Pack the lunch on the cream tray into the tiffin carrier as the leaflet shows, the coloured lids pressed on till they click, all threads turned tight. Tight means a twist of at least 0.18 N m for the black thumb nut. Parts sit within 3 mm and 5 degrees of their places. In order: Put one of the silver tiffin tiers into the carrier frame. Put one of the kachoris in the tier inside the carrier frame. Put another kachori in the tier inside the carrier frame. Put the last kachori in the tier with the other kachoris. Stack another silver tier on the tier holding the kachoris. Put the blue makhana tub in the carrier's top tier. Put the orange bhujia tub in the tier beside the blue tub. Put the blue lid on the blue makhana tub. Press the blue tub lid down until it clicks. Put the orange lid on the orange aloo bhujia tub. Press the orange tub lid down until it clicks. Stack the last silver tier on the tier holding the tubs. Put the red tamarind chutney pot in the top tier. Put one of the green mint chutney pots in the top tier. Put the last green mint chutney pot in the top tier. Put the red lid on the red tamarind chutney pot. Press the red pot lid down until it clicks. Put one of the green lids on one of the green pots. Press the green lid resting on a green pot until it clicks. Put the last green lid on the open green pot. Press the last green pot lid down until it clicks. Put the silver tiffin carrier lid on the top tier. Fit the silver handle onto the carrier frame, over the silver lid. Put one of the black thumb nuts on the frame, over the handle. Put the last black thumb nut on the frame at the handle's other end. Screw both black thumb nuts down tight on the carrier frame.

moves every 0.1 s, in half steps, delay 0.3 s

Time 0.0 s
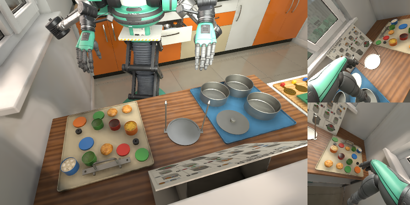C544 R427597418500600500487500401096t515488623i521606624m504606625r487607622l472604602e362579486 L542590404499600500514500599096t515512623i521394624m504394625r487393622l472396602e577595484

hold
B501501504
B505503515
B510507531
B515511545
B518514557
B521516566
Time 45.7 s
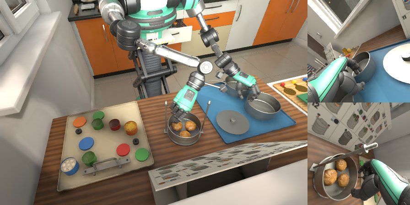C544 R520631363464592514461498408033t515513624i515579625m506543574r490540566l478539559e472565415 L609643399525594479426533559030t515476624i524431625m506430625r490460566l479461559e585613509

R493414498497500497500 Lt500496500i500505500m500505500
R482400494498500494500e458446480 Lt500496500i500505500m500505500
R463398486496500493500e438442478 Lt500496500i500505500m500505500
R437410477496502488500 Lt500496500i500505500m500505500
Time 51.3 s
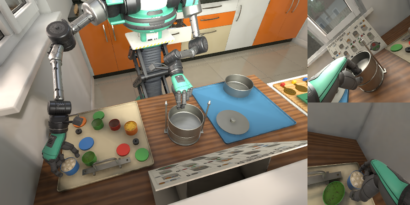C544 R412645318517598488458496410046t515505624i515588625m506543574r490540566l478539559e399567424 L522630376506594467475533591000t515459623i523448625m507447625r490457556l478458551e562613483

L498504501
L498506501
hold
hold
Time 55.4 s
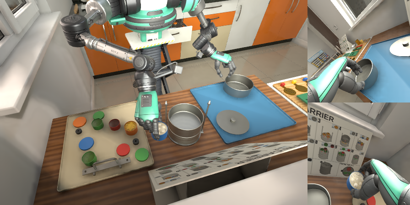C544 R504612336519598495487497401035t514512625i515580626m506544569r490541561l478540555e427556409 L592632434529594485415533541026t515473625i523433626m506433625r490460566l478461559e588611530

R583504561500490500500e546502496
R570512557502492499500e542506497 L498500501
R556516547502492499500
R537518532500492500500
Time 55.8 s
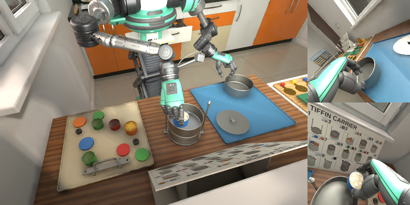C544 R524611348520598497494498400035t514512625i515580626m506544569r490541561l478540555e438557408 L593633435530594486414533540026t515473625i523433626m506433625r490460566l478461559e589610530

R520518518500494500500
R506512508
R501504502
hold
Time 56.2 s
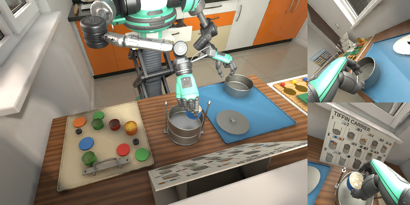C544 R534615357520598498500498400035t514512625i515580626m506544569r490541561l478540555e443558408 L593633435530594486414533540026t515473625i523433626m506433625r490460566l478461559e589610530

Rt501505500
R500500500 Lt500502500i500498500m500498500
R500512497
R500528497 Lm500498500
R500544497
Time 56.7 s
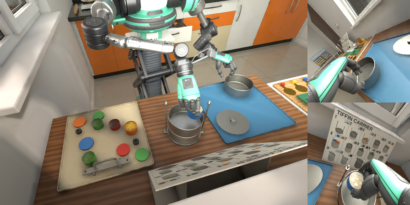C544 R535616358520598498500498400035t514512625i515580626m506544569r490541561l478540555e443559408 L593633435530594486414533540026t515474625i523433626m506433625r490460566l478461559e589610530

R500552500
R500546500
R500538503e507510502
R500526500
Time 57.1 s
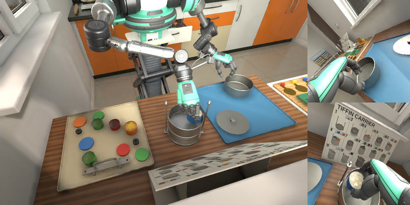C544 R535624357520598498500498400035t515512625i515580626m506544569r490541561l478540555e444563408 L593633435530594486414533540029t515475625i523431626m507431625r490460566l478461559e589610530

R500520500
hold
hold
hold
